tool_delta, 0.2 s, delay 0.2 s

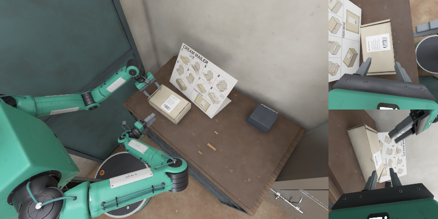R -186 853 386, 65 18 73, 12 -98 13, 37. L -173 807 535, 37 91 -17, -82 24 -52, 70. Base. Camera 1004, -12 88 45, 99 14 0

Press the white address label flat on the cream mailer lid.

R500500500 L498500499500500500500 B500500500
